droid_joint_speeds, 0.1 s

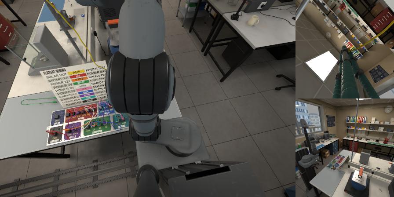R joints -70 81 -8 94 56 98 -25, 430 382 1598, 34 94 -5, -3 -5 -100, 15. Torso joints 895. Base. Camera 2 157 1709, 46 -8 -89, -17 -98 0

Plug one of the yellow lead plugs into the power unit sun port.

[0.00, 0.00, 0.00, 0.00, 0.00, 0.01, 0.00, 0.92, 0.000, 0.003, 0.042, 0.00]
